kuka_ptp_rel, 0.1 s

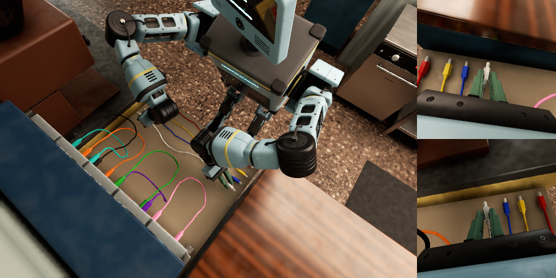R joints 139 28 -122 113 -93 104 -13, 460 -261 64, 5 -67 -74, -100 -6 -2, 14. L joints 139 13 -125 106 -87 100 -9, 465 193 47, 8 69 -72, 100 -8 3, 14. Torso joints 373. Base. Camera 734 234 899, -39 -23 -89, -61 79 7

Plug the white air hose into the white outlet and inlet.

R: PTP_REL {A1 2.49, A2 -1.00, A3 1.64, A4 1.22, A5 0.87, A6 -0.86, A7 -1.15}
R: GRIP(0.0)
L: PTP_REL {A1 2.28, A2 2.06, A3 0.92, A4 3.47, A5 -1.73, A6 -1.16, A7 -0.64}
L: GRIP(0.0)
